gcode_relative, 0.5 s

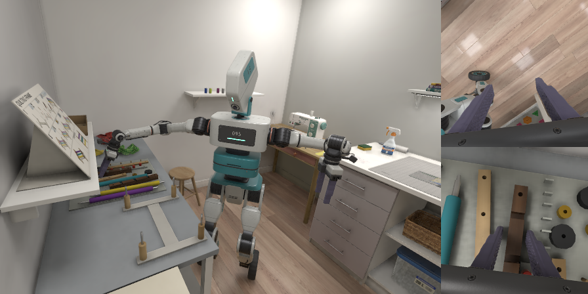R 282 -791 30, 32 -33 -89, -72 -70 0, 44. L 301 451 174, 0 0 -100, 97 26 0, 80. Base. Camera 1283 189 709, -91 -22 -35, -26 96 7

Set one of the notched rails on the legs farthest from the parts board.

T1 G91 G1 X0.0 Y0.0 Z0.0 A0.0 B0.0 C0.0 S15.0
